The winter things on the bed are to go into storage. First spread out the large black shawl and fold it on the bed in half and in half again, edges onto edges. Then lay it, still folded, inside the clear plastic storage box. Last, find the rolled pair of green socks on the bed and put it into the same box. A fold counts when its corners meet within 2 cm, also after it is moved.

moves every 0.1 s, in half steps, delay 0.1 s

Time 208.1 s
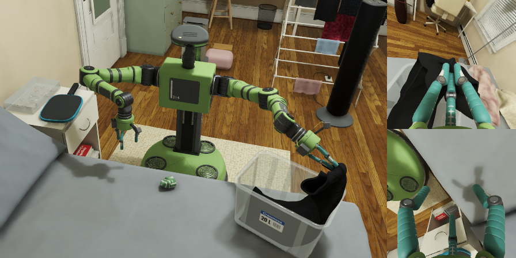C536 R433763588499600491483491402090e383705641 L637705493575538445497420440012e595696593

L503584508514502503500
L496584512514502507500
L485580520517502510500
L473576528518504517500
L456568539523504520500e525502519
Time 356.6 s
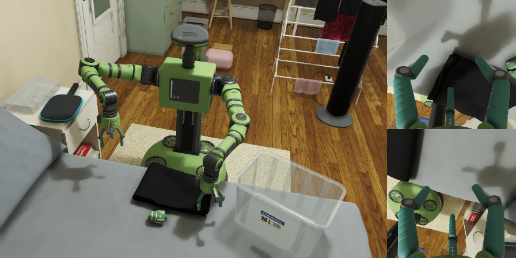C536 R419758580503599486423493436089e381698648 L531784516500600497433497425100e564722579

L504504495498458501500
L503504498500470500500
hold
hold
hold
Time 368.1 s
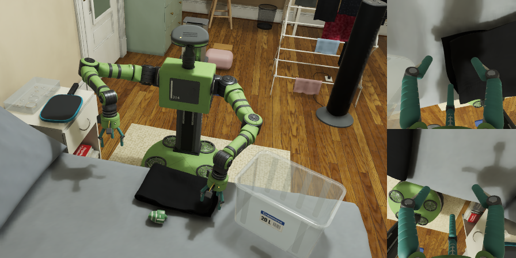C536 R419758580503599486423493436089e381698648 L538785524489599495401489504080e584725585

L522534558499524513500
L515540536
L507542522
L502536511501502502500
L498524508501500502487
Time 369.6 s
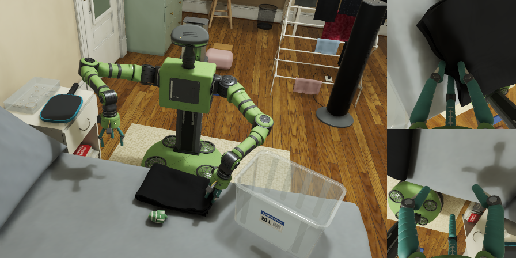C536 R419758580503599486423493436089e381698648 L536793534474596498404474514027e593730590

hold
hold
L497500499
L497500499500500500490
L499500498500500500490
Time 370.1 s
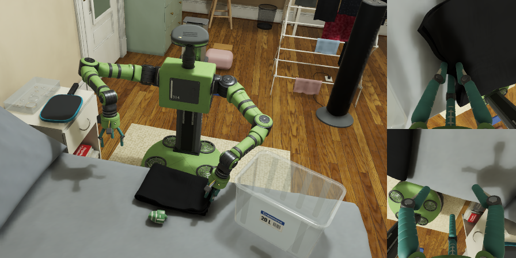C536 R419758580503599486423493436089e381698648 L534792534474596498404474514016e592730590

L500500500500500500492
L500502500500500500492
L500502500500500500493
L500502500500500500493
L500502500500500500493
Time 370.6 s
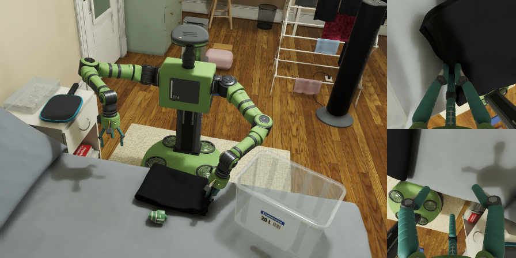C536 R419758580503599486423493436089e381698648 L534792534474596498404474514014e592730590

hold
hold
hold
hold
L485462503505502497500
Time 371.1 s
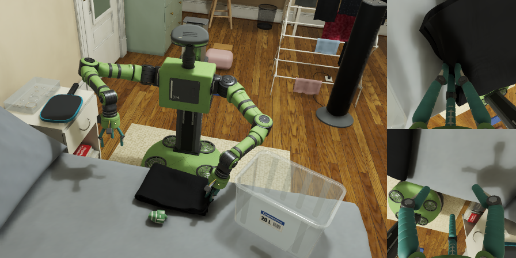C536 R419758580503599486423493436089e381698648 L534792534474596498404474514014e592730590

L468424510508502494500
L448394513511504498500
L439390517509504503500e472452480
L433396519507502514500
L427400520507500522500
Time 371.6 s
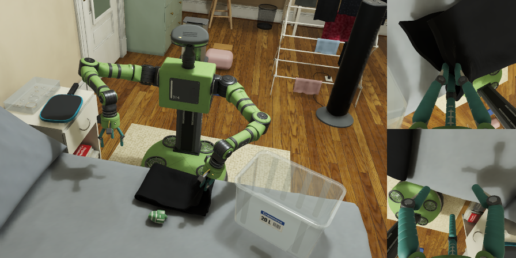C536 R419758580503599486423493436089e381698648 L525774536473596504405472514013e587722586

L425410521506500527500
L426420519505500533500
L429434519506500537500
L432444517506500542500
L435450517509500545500
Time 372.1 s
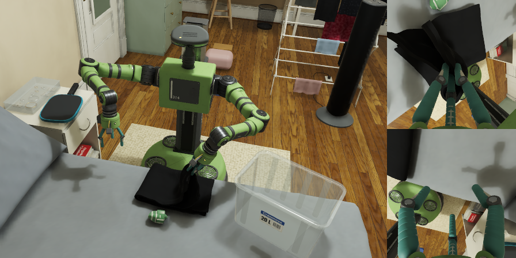C536 R419758580503599486423493436089e381698648 L509757541451587509414451512013e585721585

L436452516509500545500
L436456516509500545500e502522503
L439458517507500546500e502526503
L443464516507500546500e503530505
L450468515507500546500
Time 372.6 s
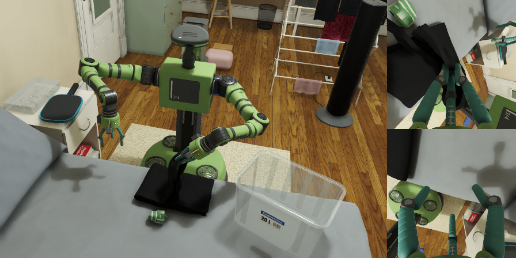C536 R419758580503599486423493436089e381698648 L496747545426566514435425509013e586726586

L456474513507500543500
L460476512508500540500
L469482511505500533500
L478486507504498524500
L488492503502498513500
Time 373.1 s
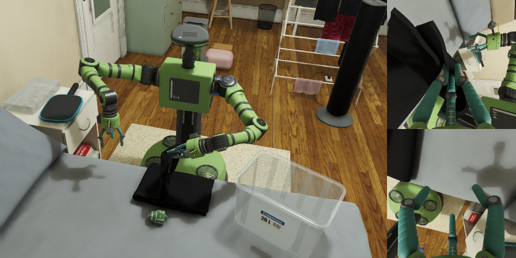C536 R419758580503599486423493436089e381698648 L488743547411543516457410505013e586734587

hold
hold
L500500500501500502500
hold
hold
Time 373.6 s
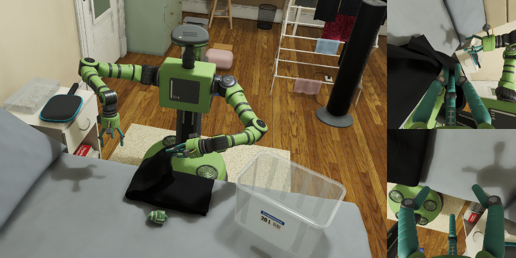C536 R419758580503599486423493436089e381698648 L487742547410541516459409504013e585735588

hold
hold
hold
hold
hold
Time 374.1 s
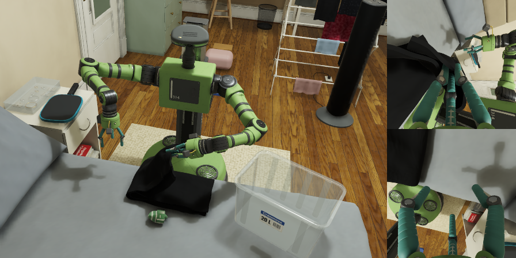C536 R419758580503599486423493436089e381698648 L487742547410541516459409504013e585735588

hold
hold
hold
hold
hold
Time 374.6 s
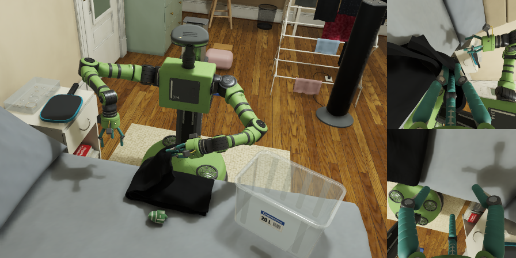C536 R419758580503599486423493436089e381698648 L487742547410541516459409504013e585735588

hold
hold
hold
hold
hold
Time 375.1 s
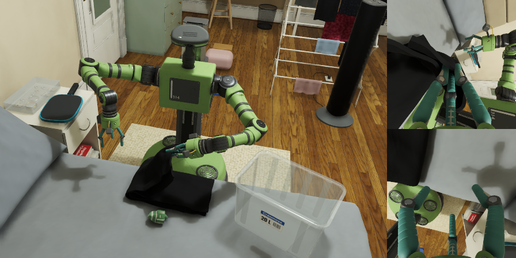C536 R419758580503599486423493436089e381698648 L487742547410541516459409504013e585735588

hold
hold
hold
hold
L513510498497500485500
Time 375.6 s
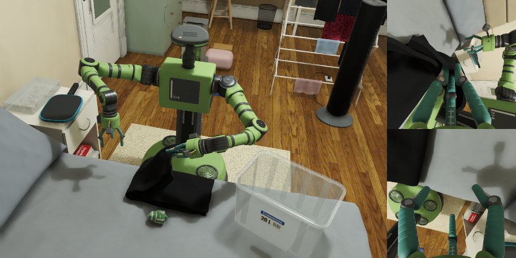C536 R419758580503599486423493436089e381698648 L487742547410541516459409504013e585735588

L529518497495500472500
L540526495492500460500
L544528494493500457500
L546532493491500455500e506452494
L550536493491500455500
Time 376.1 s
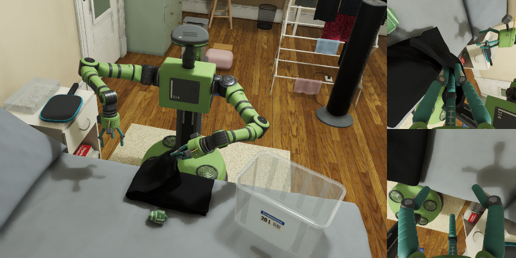C536 R419758580503599486423493436089e381698648 L495747546423563514438422508013e587728587

L555542492493500454500
L559548491493500454500
L561554490493500454500
L561556490491500455500
L564564491493500457500
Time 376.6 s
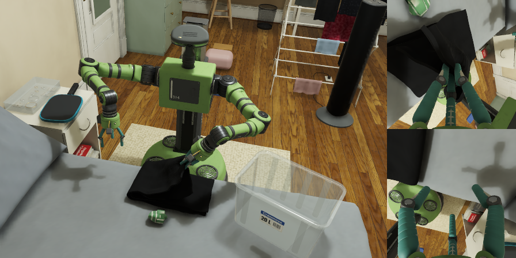C536 R419758580503599486423493436089e381698648 L507758544448585509416447512013e587722586

L564570491494500458500
L565584490494500463500
L565592490496500469500
L562596492496500476500e513518508
L555592492496500483500
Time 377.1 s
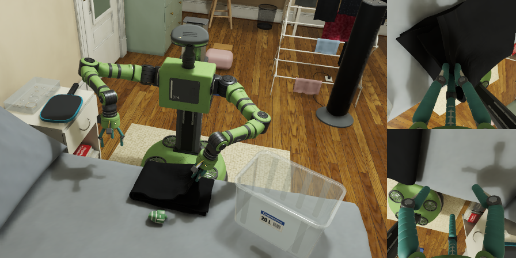C536 R419758580503599486423493436089e381698648 L520775542471595505405470513013e589724587

L546582493
L537570494499500496500
L525552495
L518536498
L509520499500500500500
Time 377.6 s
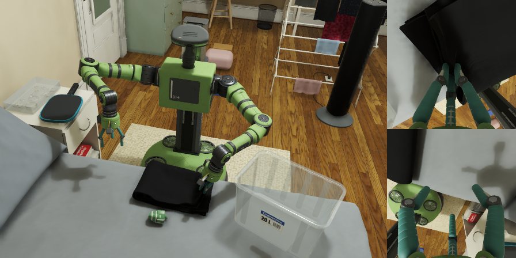C536 R419758580503599486423493436089e381698648 L528789541474597504404474514012e591729589

hold
hold
hold
hold
hold
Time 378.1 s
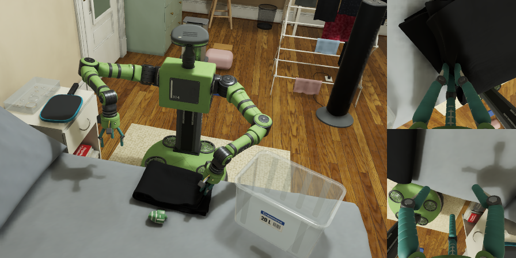C536 R419758580503599486423493436089e381698648 L528790541474596504405474514013e591729589

hold
hold
hold
hold
hold
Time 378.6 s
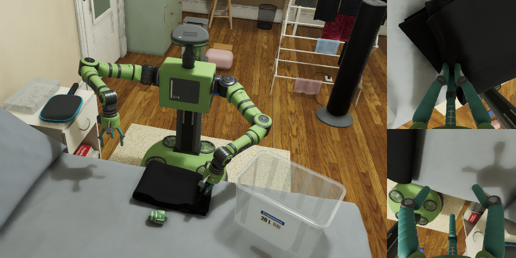C536 R419758580503599486423493436089e381698648 L528790541474596504405474514013e591729589

hold
hold
hold
hold
hold
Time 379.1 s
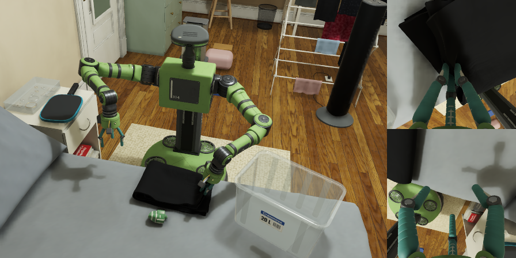C536 R419758580503599486423493436089e381698648 L528790541474596504405474514013e591729589

hold
hold
hold
hold
hold
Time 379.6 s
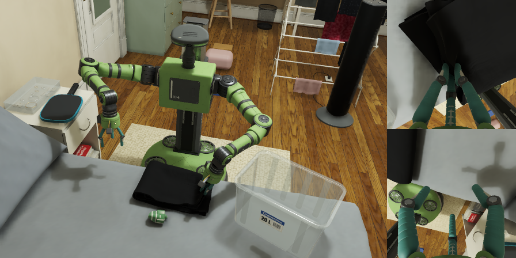C536 R419758580503599486423493436089e381698648 L528790541474596504405474514013e591729589

hold
hold
hold
hold
hold
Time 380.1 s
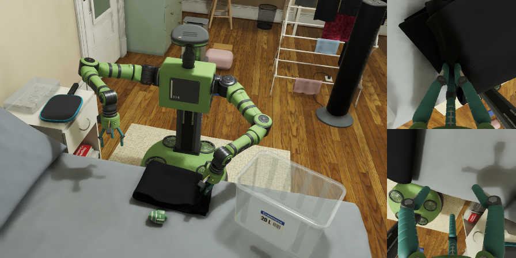C536 R419758580503599486423493436089e381698648 L528790541474596504405474514013e591729589

hold
hold
hold
hold
hold
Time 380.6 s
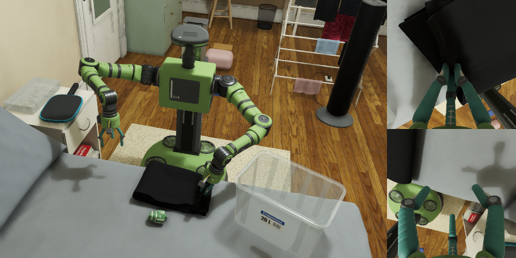C536 R419758580503599486423493436089e381698648 L528790541474596504405474514013e591729589

L513506494
L525510490
L525510490
hold
hold
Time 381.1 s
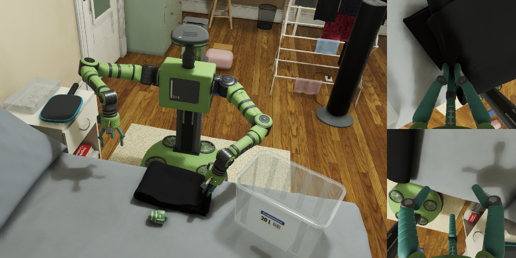C536 R419758580503599486423493436089e381698648 L531792540474596504405473514013e592730590

hold
hold
L506502498
L509502499499500498512
L511502498494500499500
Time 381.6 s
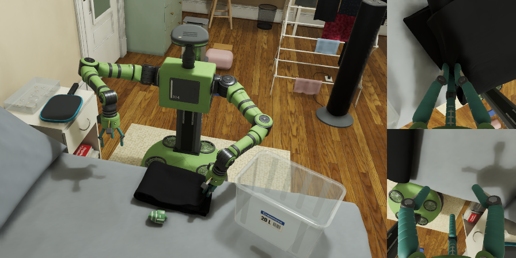C536 R419758580503599486423493436089e381698648 L532792540474596504405474514013e593730590

L509504496488498501532
L512504497488498501500
L519504497492498498528
L524506496496500491500
L524502493497500485526
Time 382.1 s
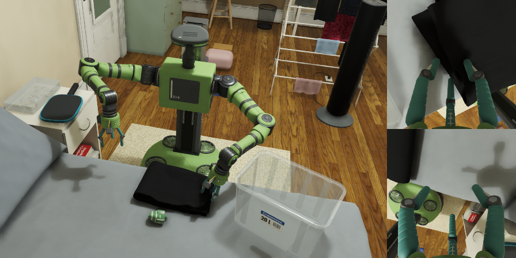C536 R419758580503599486423493436089e381698648 L536792539475597498404476515065e596730592

L515476483499496484500
L505450468501492487514
L493442442501486487500
L485456424502480484509e420468453
L477476409501476480500
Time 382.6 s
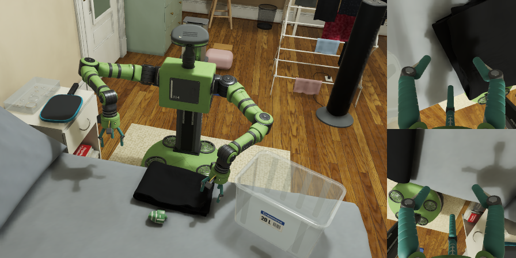C536 R419758580503599486423493436089e381698648 L536785531486599497401486508097e588725587

L475486406502474477504
L479492422501478480500
L484494441500482486500
L492498467
hold
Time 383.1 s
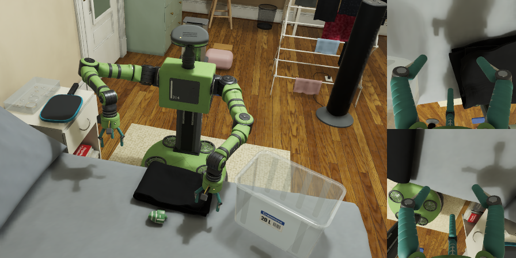C536 R419758580503599486423493436089e381698648 L532783515498600497400498493101e565722580

hold
hold
hold
L496500505500484500497
L492500513501468502500
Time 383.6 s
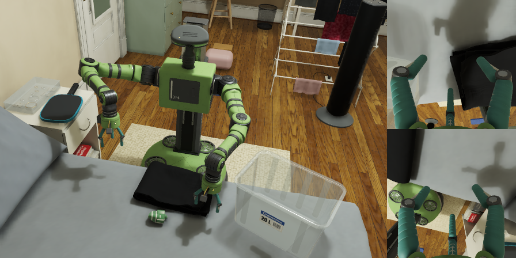C536 R419758580503599486423493436089e381698648 L532783515499600496400499491099e564722579

L488500518504456502495
L488500518504452502494
L487498516504452502500
L487498516502452503497
L488498518502452503500
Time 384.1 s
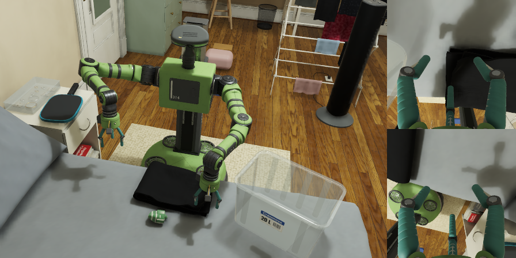C536 R419758580503599486423493436089e381698648 L529783519499600498409498458089e566723580

L488500518504452502497
L488500518504454502500e508496502
L486500519505454504497
L488498518503454505500
L488498518503452505497
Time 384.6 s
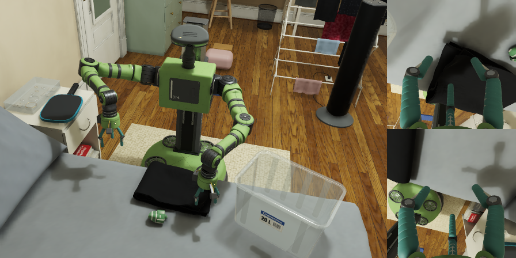C536 R419758580503599486423493436089e381698648 L527783523497600500429497429083e569723580

L490500517504452502500
L494502516504452502500
L497504514505452504500
L503506512503452505500
L507508510503454505500
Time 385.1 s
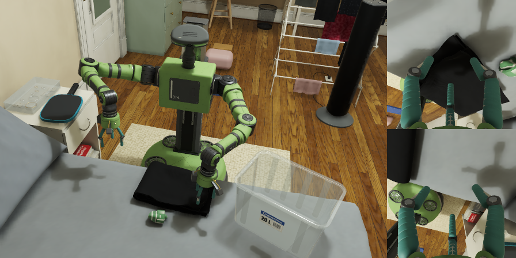C536 R419758580503599486423493436089e381698648 L526783526494600501458498409080e572724581

L511508509502454506500
L511508509503454508500
L511508509503452508500e529500507
L509510510504452507500e523502506
L510508508503452505500
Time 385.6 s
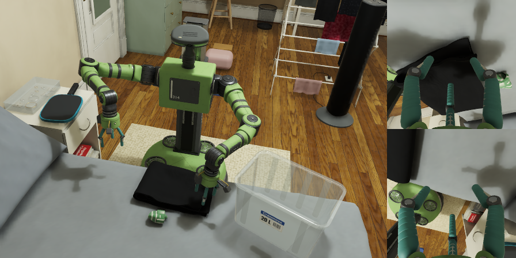C536 R419758580503599486423493436089e381698648 L528785528489599500492499400080e578725583

L511508509503454505500
L511508509503454505500
L508508509504456507500
L507508507503458505500
L507508507503466505500
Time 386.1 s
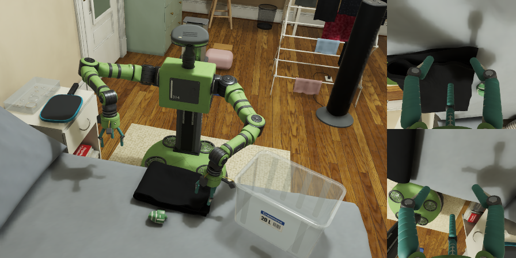C536 R419758580503599486423493436089e381698648 L530786530485599498526502403080e583727585

L506506506502474503500
L504502502
hold
hold
hold
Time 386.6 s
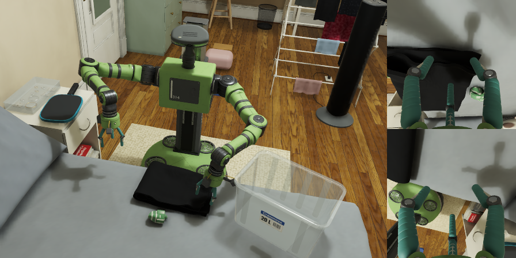C536 R419758580503599486423493436089e381698648 L531787530484599498537504407080e584727586

L498512487504506499496
L496526476507512500500
L492536474509514499500
L495536482507512500500
L497528492
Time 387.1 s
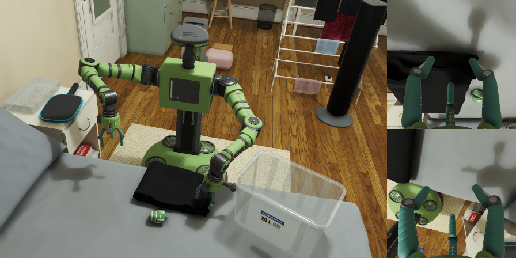C536 R419758580503599486423493436089e381698648 L530792526484599503530508405076e577729583

L499520496501502502488
L494510499499500503500
L491502501501500504490
L487498502500500507490
L487498502502500511490
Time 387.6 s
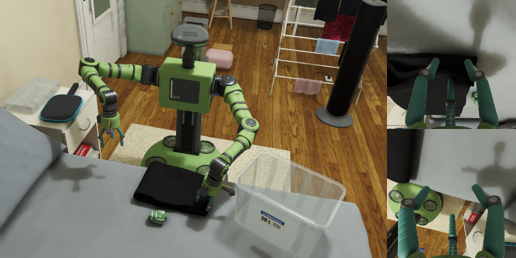C536 R419758580503599486423493436089e381698648 L528794526482598504529510405054e576731583

L485498503502500511490
L485498503502500511490
L483498504500500507490
L485498503501500504490
L485498503501500502490
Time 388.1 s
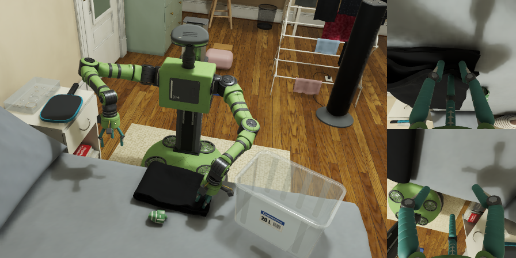C536 R419758580503599486423493436089e381698648 L525793527475597505528512405029e576732583

L485498503500500500490
L489498502
hold
hold
L500502500500500500490
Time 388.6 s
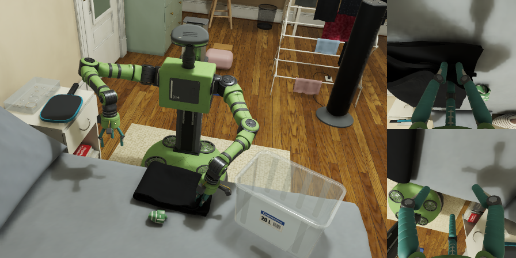C536 R419758580503599486423493436089e381698648 L523793527475597505528512405020e575732583

L500500500500500500490
L500502500500500500492
L500502500500500500492
L500502500500500500492
hold
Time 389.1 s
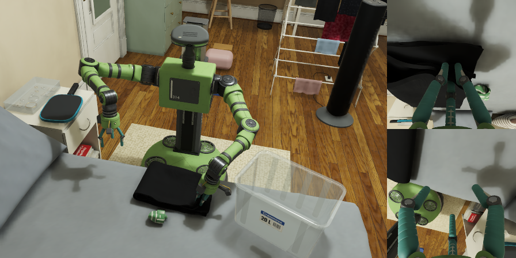C536 R419758580503599486423493436089e381698648 L523793527475597505528512405016e575732583

hold
hold
hold
L504480499
L511464498e511476498
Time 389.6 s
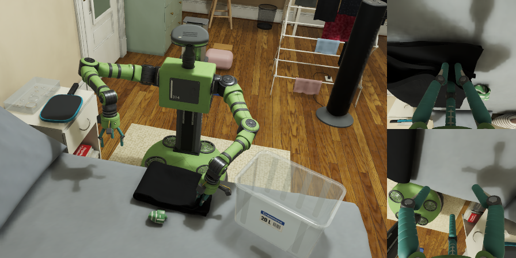C536 R419758580503599486423493436089e381698648 L524792528475597505528512405016e575731583

L518460495
L523476494
L521502495
L518520498
L512528499
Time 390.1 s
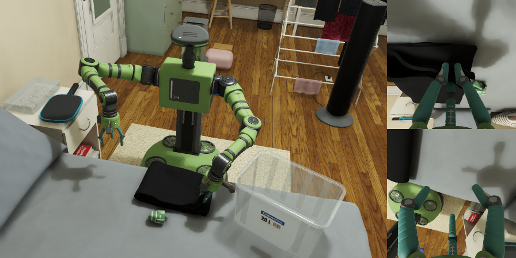C536 R419758580503599486423493436089e381698648 L527788527475597505528513405015e578729583

L506524498
L503514498
hold
L500502500
hold
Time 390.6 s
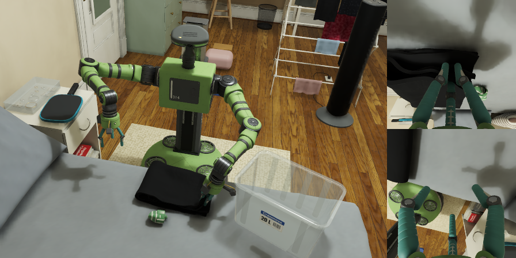C536 R419758580503599486423493436089e381698648 L528791526475597505528513405015e578730584

hold
hold
L504502499501498497510
L506504498499498496528
L512504497499500488500
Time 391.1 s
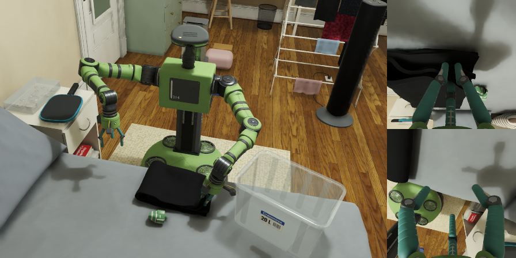C536 R419758580503599486423493436089e381698648 L529792526476597505529512405029e578730584

L517502496496500483531
L521500495497500481500
L521496495495500482534
L507470503496500483500
L488444511497500485532
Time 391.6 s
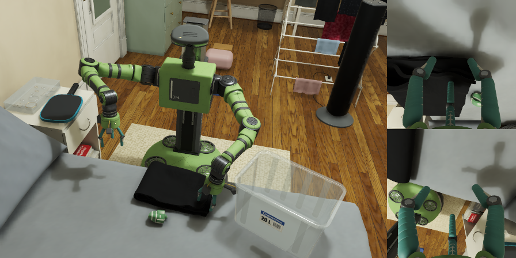C536 R419758580503599486423493436089e381698648 L532791526488599503530506405087e577728583

L477436516498500487500
L475450517498500489500
L482474512
L492490506499500496500
hold
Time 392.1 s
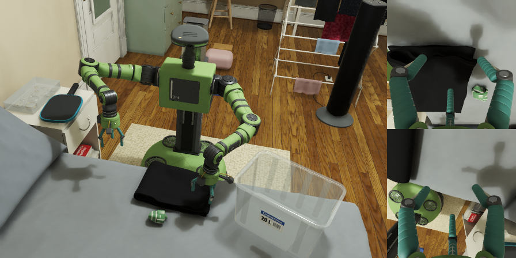C536 R419758580503599486423493436089e381698648 L528782528495600501530502405102e576724582

hold
L500500500
L500500500500504500500
L497500499500516500500
L495500496498530501500
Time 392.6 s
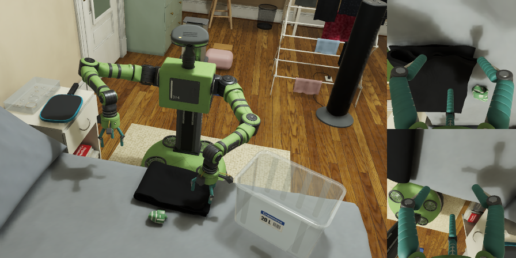C536 R419758580503599486423493436089e381698648 L528782528496600501528502404102e575724582

L494500494498542501500
L496500493497546499500e489492495
L494500494497548499500
L494500494497548499500
L494500494497546499500
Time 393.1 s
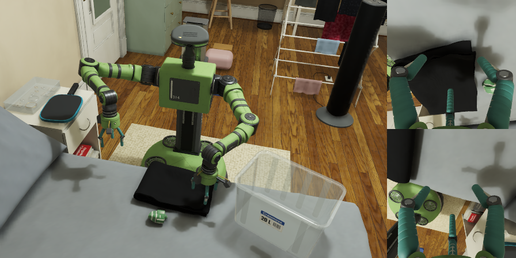C536 R419758580503599486423493436089e381698648 L527782527496600501495501400102e573723581

L496500493497546499500
L496500493497546499500
L496500493499546498500
L494500494499546498500
L496500493497546499500
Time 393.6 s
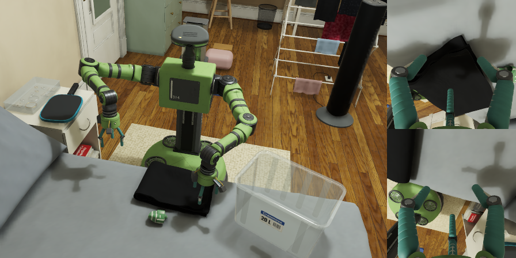C536 R419758580503599486423493436089e381698648 L526782526497600501462500408102e571723581

L497500492497548499500
L501500490497548499500
L502502489499546498500
L505502487497546499500
L509502484497546499500
